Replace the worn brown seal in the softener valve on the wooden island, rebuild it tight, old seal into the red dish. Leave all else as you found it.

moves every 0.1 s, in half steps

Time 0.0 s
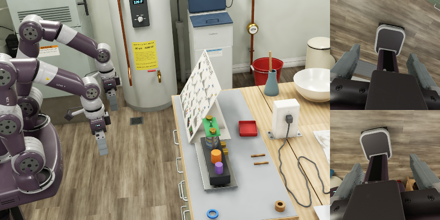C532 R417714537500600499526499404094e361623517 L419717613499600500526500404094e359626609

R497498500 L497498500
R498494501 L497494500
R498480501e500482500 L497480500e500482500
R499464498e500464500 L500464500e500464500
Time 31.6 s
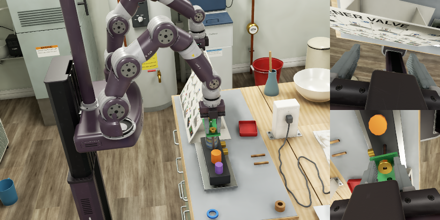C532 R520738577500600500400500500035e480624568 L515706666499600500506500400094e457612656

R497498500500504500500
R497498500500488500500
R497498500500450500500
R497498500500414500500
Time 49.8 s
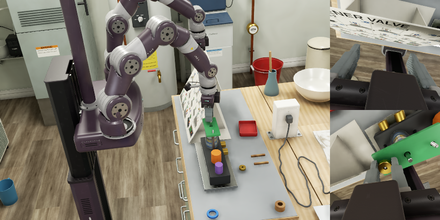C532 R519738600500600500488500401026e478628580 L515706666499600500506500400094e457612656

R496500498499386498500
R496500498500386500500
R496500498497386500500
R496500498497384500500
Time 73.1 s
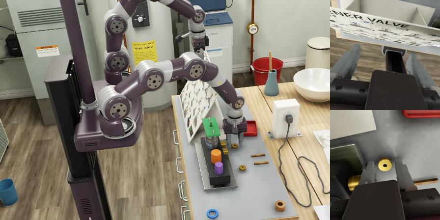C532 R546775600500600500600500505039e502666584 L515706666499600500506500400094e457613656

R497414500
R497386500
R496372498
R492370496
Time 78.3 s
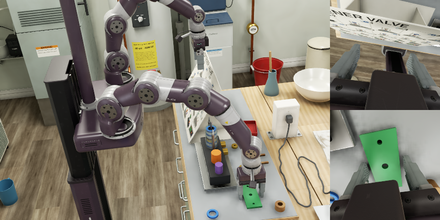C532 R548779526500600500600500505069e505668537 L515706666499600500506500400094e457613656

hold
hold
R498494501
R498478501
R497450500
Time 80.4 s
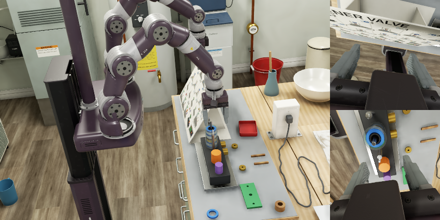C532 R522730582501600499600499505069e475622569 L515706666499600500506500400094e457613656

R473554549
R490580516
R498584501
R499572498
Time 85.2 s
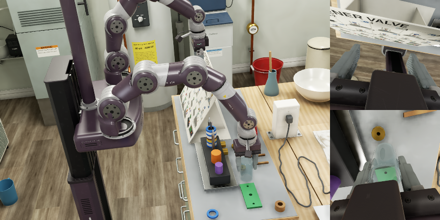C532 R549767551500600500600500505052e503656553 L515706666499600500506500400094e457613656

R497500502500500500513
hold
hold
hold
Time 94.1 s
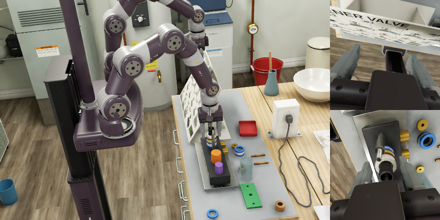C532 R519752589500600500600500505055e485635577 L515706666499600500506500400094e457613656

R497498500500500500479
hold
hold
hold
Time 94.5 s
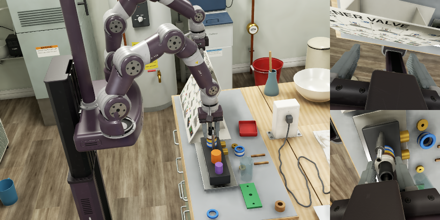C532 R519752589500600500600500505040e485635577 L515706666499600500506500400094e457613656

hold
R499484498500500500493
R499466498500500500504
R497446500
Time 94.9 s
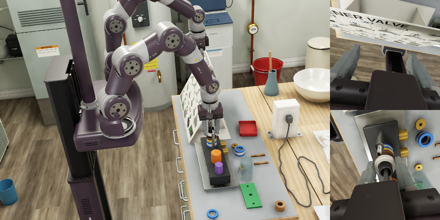C532 R519747589500600500600500505039e484632576 L515706666499600500506500400094e457613656

R497432500
R496424498
R499424498
R521436488
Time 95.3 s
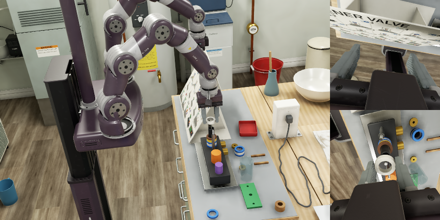C532 R519734589501600500600499505039e476623573 L515706666499600500506500400094e457613656

R550454476
R580478463
R603498453
R603530453
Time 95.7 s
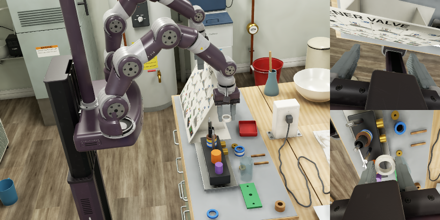C532 R537728580499600500600501505039e483626569 L515706666499600500506500400094e457613656

R589562458
R561592470
R532612483
R512624493
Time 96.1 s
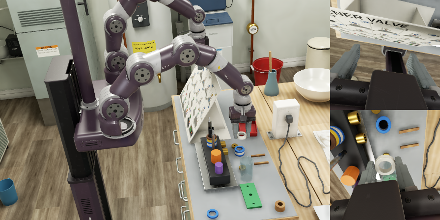C532 R549749575499600500600501505039e497643567 L515706666499600500506500400094e457613656

R503624498
R497618500
R497606500
R497576500
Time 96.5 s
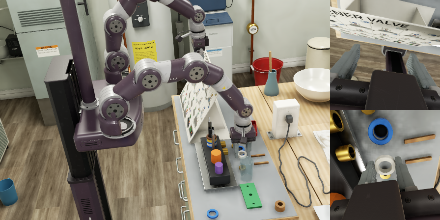C532 R549772575499600500600501505039e504660568 L515706666499600500506500400094e457613656

R497548500
R497530500
R496522501
R497514500
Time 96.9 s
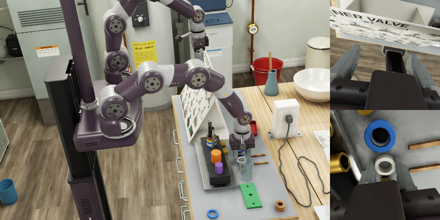C532 R549779575500600500600500505039e505667569 L515706666499600500506500400094e457613656

hold
hold
R499500498502500499514 L496502482499492498494
R499498498 L496506462499480498479
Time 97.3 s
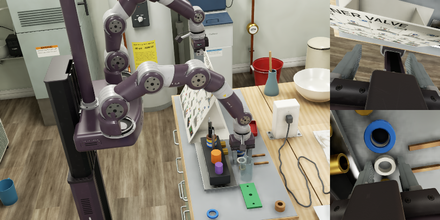C532 R549779575500600500600500505053e505667568 L515707664500600500510500400075e457613656

R497484500 L494512431500462500500
R496464498 L491518403500446500482
R495434491 L485522387499434498500
R492410483 L486524381499430498500
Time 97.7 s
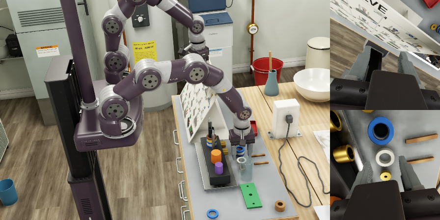C532 R548769574501600500600499505053e504661568 L513711644500600501549501413055e456613649

R484402464 L488526380497434500500
R478406443 L490528381497440500500
R470418422 L500532380497440500500
R464430411 L509536381496438498500
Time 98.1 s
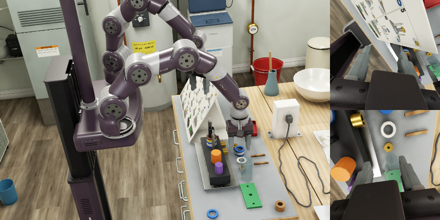C532 R543751561501600501600499505053e497644561 L512718620500600501582501443055e460616639

R461440404 L519540384496434498500
R459442402 L522544389496430498500
R458446401 L526546393496432498500
R458446401 L526544403496440498500
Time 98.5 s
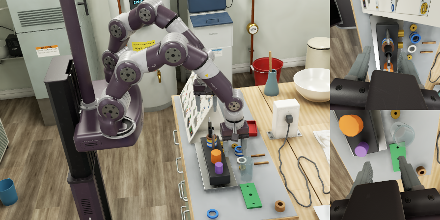C532 R535740541501600501600499505053e488632549 L517727596500600501599500488055e469625626

R459450405 L520532428497456500500
R462454416 L512520457497472500500
R469464438 L505510481498488497500
R480476462 L500502497498496497500
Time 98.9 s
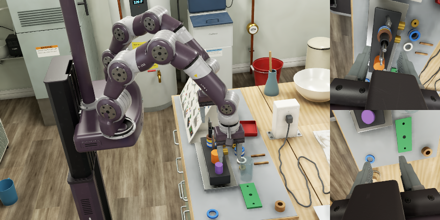C532 R528732525501600501600499505053e480626541 L519731588500600501600500505055e473632619

R489488483
hold
hold
hold
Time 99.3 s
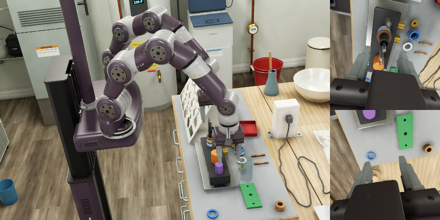C532 R528731524500600501600500505053e480625540 L519731588501600500600499506055e473632619

hold
hold
L498498504
R497496505 L497498505
hold
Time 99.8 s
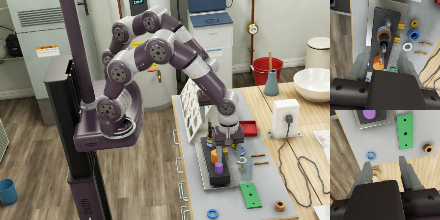C532 R528731524500600501600500505053e480625540 L519731588501600500600499506055e473632620

hold
hold
L498514504
L497532505
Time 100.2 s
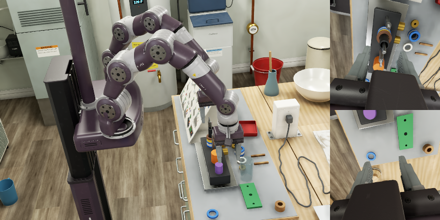C532 R527731524500600501600500505053e480625540 L519733589501600500600499506055e473632619

L497556505
L497574502
L497576502500500500500
L497566502
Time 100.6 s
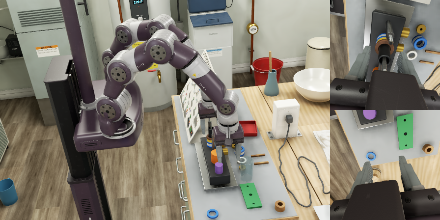C532 R528731524500600501600500505053e480625540 L519748589500600501600500506055e478640617

L497546502
L497532502
L497516502
hold
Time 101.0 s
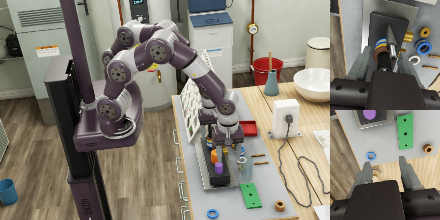C532 R528731524500600501600500505053e479625540 L519754589500600500600500506055e480645615

hold
hold
L498498501500500500481
hold
hold
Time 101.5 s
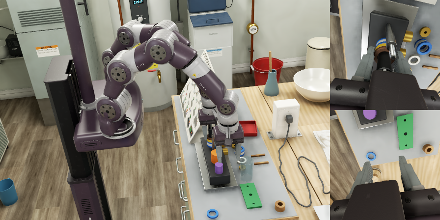C532 R528731524500600501600500505053e479625540 L519754589500600500600500506041e480645615

hold
L497488502
L497470502500500500494
L498450501
L498432501
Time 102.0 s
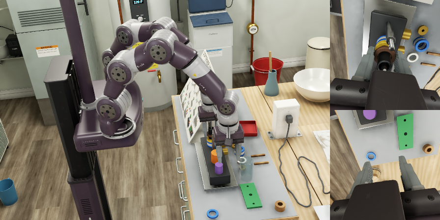C532 R528731524500600501600500505053e479625540 L519749589500600500600500506041e478641616

L497422502
L497420502
L512428506500508500500
L537446512498518497500
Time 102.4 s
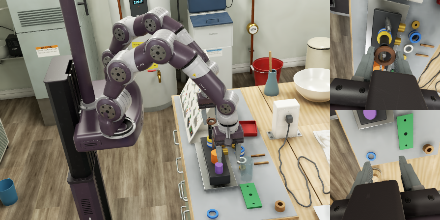C532 R527731524500600501600500505053e480625540 L519734589501600500600499505041e474633620

L570470521497530492500
L600500534497544487500
L610522546499558486500
L601538558503572488500
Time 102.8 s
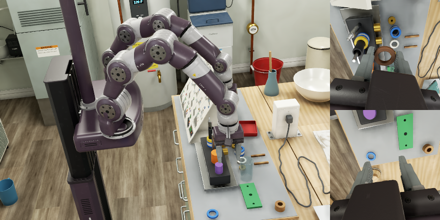C532 R528731524500600501600500505053e480625540 L539731595506600497596493473041e482638624

L588550571507582489500
L574558582509592493500
L563566588512596496500
L559574591513598497500
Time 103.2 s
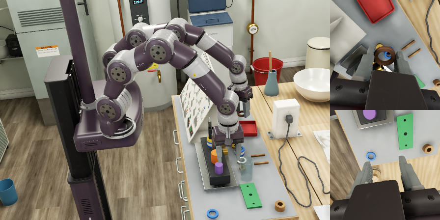C532 R528731524500600501600500505053e479625540 L556743610508600497560493420041e494652631

L547582590510594500500
L532588584510588503500
L519580569508572504500
L507560548505550503500
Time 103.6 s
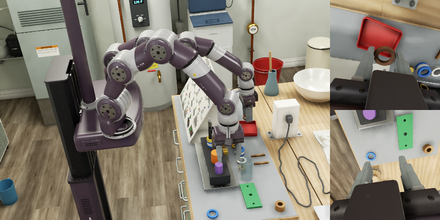C532 R528731524500600501600500505053e479625540 L564761627504600499502499400041e502670638

L501534527503528500500
L497514510502512499500
L497502502
hold
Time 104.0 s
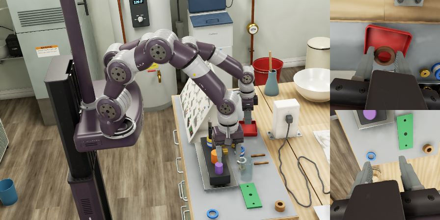C532 R527731524500600501600500505053e479625540 L565765630503600500489500401041e502674640

hold
L497512500
L497526500498500501500
L496534498
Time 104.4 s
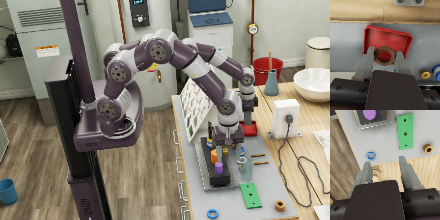C532 R528731524500600501600500505053e479625540 L565768630503600500489500401041e503677640

L497534500500500500500
L499530498
L497526500
L496524501
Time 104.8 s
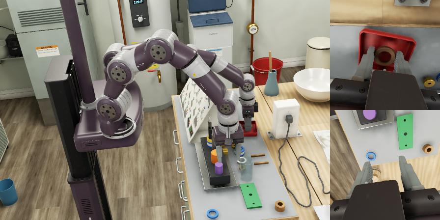C532 R528731524500600501600500505053e479625540 L565774629502600500489500401041e503684640

L497520502
L497510502
hold
hold
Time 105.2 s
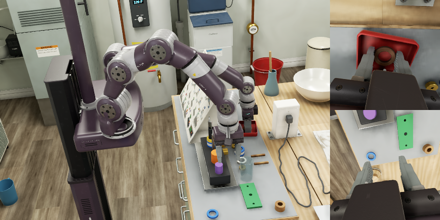C532 R527731524500600501600500505053e479625540 L565778630503600500489500401041e503686640

R497502500500512500500 L497502502500500500510
R495506497500530500500 L498498501
R491514495500558500500 L498486501
R487518490500582500500 L497466502
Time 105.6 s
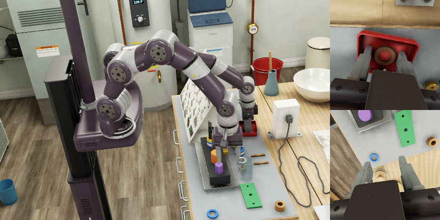C532 R527732523500600501600500490053e480626540 L565777630502600500489500401051e503686640

R486520488500596500500 L498438507
R483522488500602500500 L495418516499506498500
R484522490500604500500 L496416531500532497500
R484520490500604500500 L494428545505564496500
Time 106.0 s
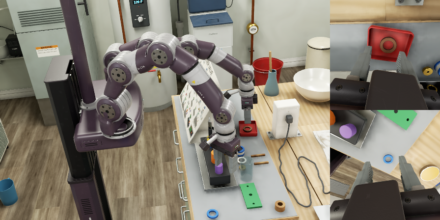C532 R524737521500600500570500428053e480628537 L565765632504600499485500401051e502671642

R487520490500602500500 L494436561506584495500
R487522490501602502500 L491436573506590495500
R485526487500604500500 L483434579508588497500
R482528484500604500500e514512482 L477428581509584495500e488466524
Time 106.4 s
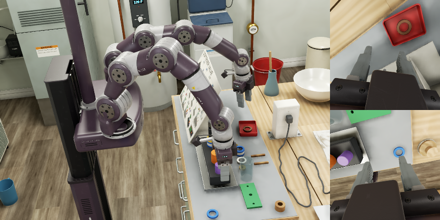C532 R522743518500600500492500400053e482630535 L563749647508600499427505432051e499657649

R481528485500602500500 L469426580510574497500
R483528485500602500500 L465428575509562495500
R482528486500604500500 L470444559506546498500
R483528485500602500500 L481466538506528501500
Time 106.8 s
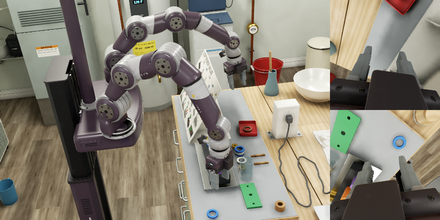C532 R518749515500600500426500433053e484633531 L558736661511599500405511472051e490646657

R485528484500602500500 L492484519503514500500
R484530482499602498500
R482528484499604498500 L496498501
R485524487502604499500 L496498501
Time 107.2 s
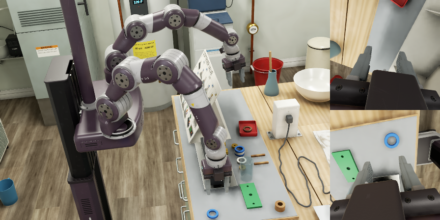C532 R515756511500600500400500502053e485637528 L557734664511599501403511478051e489644658

R486520488502604499500
R486520488500604500500
R485520491500602500500
R487522490500602500500
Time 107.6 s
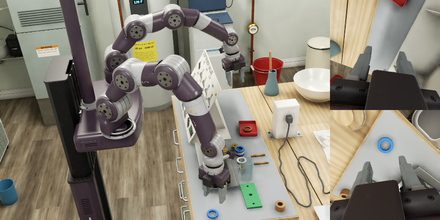C532 R513760509500600501422499563053e485641525 L557734664511599501403511478051e489644658

R486522488499600498500
R486520488500592500500
R488516491500570500500
R492510493500544500500
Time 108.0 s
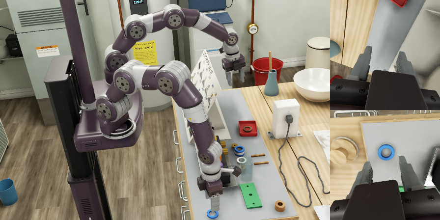C532 R510765506500600501480499598053e486644522 L557734664511599501403511478051e489644658

R496502498497522500500
hold
R497498502500500500500
hold
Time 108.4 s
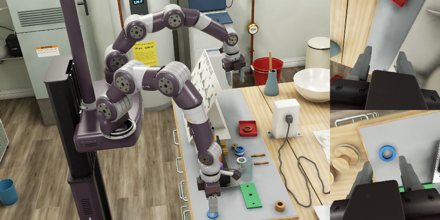C532 R510766506500600500495500600053e486644522 L557734664511599501403511478051e489645658

hold
hold
hold
R498498501500486500500
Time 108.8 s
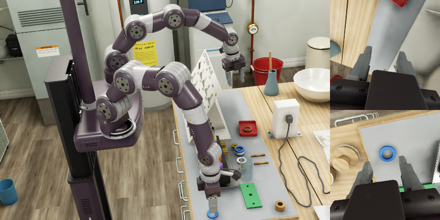C532 R510766506500600500495500600053e486645521 L557734664511599501403511478051e489645658

R498498501500468500500
R498500501499442498500
R497500502499420498500
R497500502500404500500
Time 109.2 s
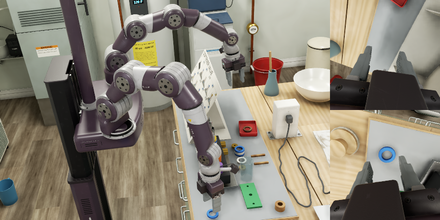C532 R510766506500600500449500586053e486645521 L557734664511599501403511478051e489645658

R500500503498398501500
R500502503498398501500
R498502501500398500500
R497500502500398500500
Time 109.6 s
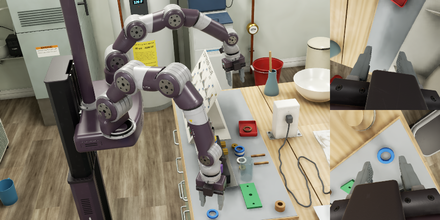C532 R510767506500600500407500537053e486645522 L557734664511599501403511478051e489645658

R497500502500398500500
R497500502500398500500
R498500501500398500500
R498500501500396500500
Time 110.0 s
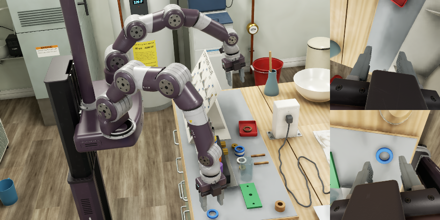C532 R510767506500600500411500455053e486646522 L557734664511599501403511478051e489644658

R498502501500396500500
R498502501499396498500
R498500501497398500500
R497500502498398501500
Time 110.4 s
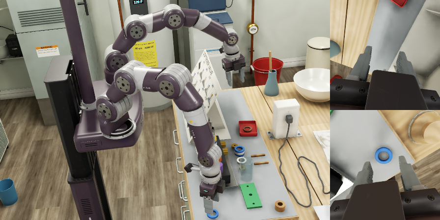C532 R510768506500600500465500406053e486646522 L557734664511599501403511478051e489645658

R497500502498398501500
R498500501500398500500
R498500501500398500500
R498500501500398500500
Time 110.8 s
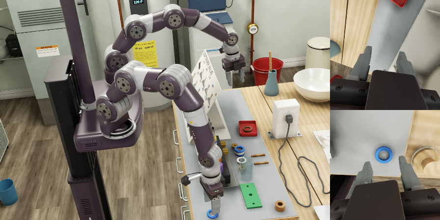C532 R510768507500600500539500408053e487647522 L557734664511599501403511478051e489645658

R498500501499396498500
R498500501499398498500
R497500502498398501500
R497500502498398501500
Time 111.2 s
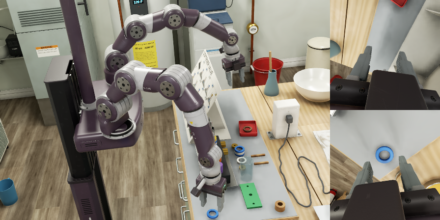C532 R510769507500600500587500451053e487647522 L557734664511599501403511478051e489644658

R498502501500398500500
R498502501499400498500
R498504501499408498500
R497522502500440500500
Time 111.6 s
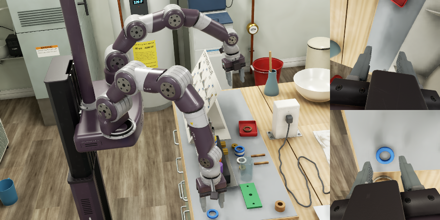C532 R510770507500600500597500526053e487648522 L557734664511599501403511478051e489645658

R497542502500474500500
R498544501
R498532501
R498514501
